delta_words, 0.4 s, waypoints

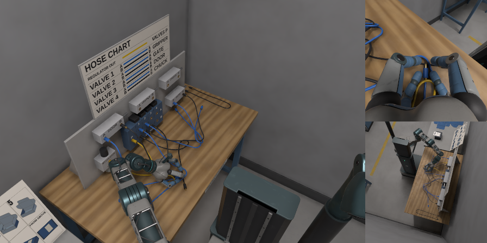R -8 1114 795, 73 65 21, -25 54 -81, 36, tips 0 -28 158, 28 0 158, 0 26 157, -29 0 158. Base. Camera 1146, 1 69 73, 100 -1 0

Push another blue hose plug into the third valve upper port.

R left 2 down 10 away 2 tipaway 0 open 5t500500500i501500500m500506502r500500499 B500500500
